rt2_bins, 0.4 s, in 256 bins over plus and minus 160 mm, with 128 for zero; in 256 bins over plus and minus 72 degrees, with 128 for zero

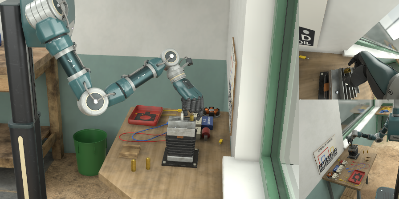R 574 -137 181, 0 0 -100, 76 -65 0, 25, tips 15 19 125, 15 75 126, 7 43 70, -10 40 62, -22 40 57. Base. Camera 472 -1679 829, -3 93 -36, 100 4 0

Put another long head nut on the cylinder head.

0 105 116 159 128 111 130 175 128 128 128 129 127 128 128 129 131 128 128 130 128 128 130 128 128 128
